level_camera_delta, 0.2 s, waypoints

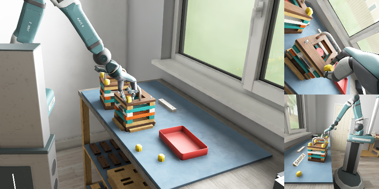R -44 537 1250, 12 98 -16, 84 -2 54, 12, tips 17 27 124, 15 64 125, 6 44 73. Base. Camera 714, 1 38 92, 100 -3 0

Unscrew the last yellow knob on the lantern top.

R498499503483473488505t498496500i500505500m500500501 B500500500
